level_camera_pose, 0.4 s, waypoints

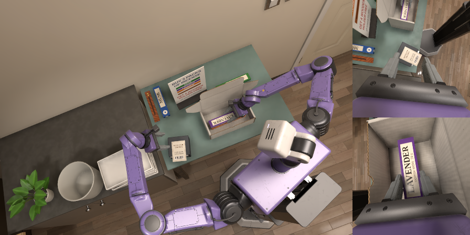R 72 1432 490, -59 78 -22, -34 0 94, 43. L -248 1184 299, 50 85 18, 35 0 -94, 57. Base. Camera 1488, -15 93 33, 99 16 0
R518858372441578478466500594043 L438796325550585518535500406057 B500500500

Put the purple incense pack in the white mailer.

R518861372441578478466500594060
